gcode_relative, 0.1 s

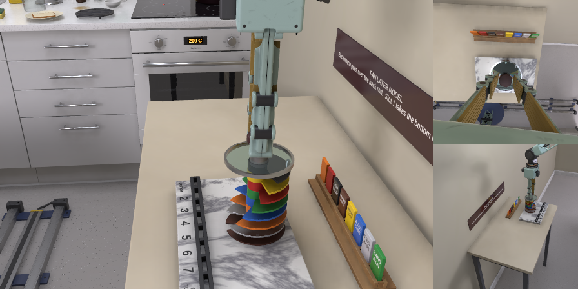R 865 -188 1077, 0 0 -100, -5 -100 0, 46. Base. Camera 779 -788 1377, 3 88 -47, 100 -4 0

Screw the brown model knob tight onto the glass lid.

G91 G1 X0.0 Y0.0 Z0.0 A0.0 B0.0 C1.2 S47.6
